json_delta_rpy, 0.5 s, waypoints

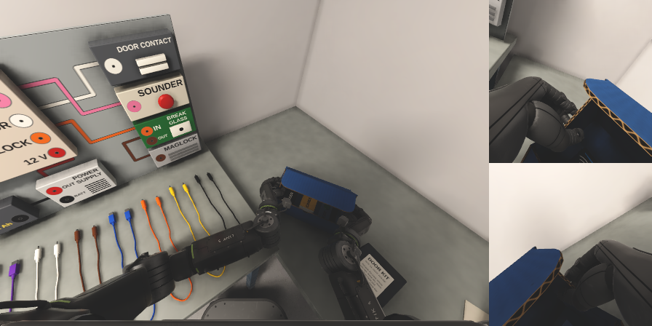R 407 -334 122, 93 -6 -35, -6 -100 0, 1, tips 12 30 104, 17 44 105, 3 43 106, -10 47 101, -23 50 92. L 493 -130 122, 59 -72 -36, -77 -63 0, 12, tips 11 -26 104, 19 -52 107, 3 -49 104, -11 -51 102, -23 -50 92. Base. Head 0 50. Camera 129 -2 667, 64 0 -77, 0 -100 0

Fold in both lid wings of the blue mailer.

{"right": {"position": {"x": 0.9, "y": 1.8, "z": -1.4}, "rotation": {"roll": 0.1, "pitch": 0.2, "yaw": 0.3}, "grip": 0.00, "thumb": {"thumb_x": 1.5, "thumb_y": 8.5, "thumb_z": -2.3}, "index": {"index_x": -0.1, "index_y": -10.2, "index_z": -4.3}, "middle": {"middle_x": 1.3, "middle_y": -6.0, "middle_z": -3.1}, "ring": {"ring_x": 0.0, "ring_y": 1.1, "ring_z": 0.9}, "little": {"little_x": -0.2, "little_y": 0.4, "little_z": 0.3}}, "left": {"position": {"x": 0.0, "y": 55.0, "z": 5.0}, "rotation": {"roll": 1.8, "pitch": 1.1, "yaw": -15.4}, "grip": 0.79, "thumb": {"thumb_x": 0.9, "thumb_y": 25.7, "thumb_z": 0.6}, "index": {"index_x": -1.1, "index_y": -25.0, "index_z": -2.9}, "middle": {"middle_x": 0.0, "middle_y": -27.0, "middle_z": 0.7}, "ring": {"ring_x": 0.0, "ring_y": -24.4, "ring_z": 1.1}, "little": {"little_x": 0.0, "little_y": -26.0, "little_z": 0.1}}}
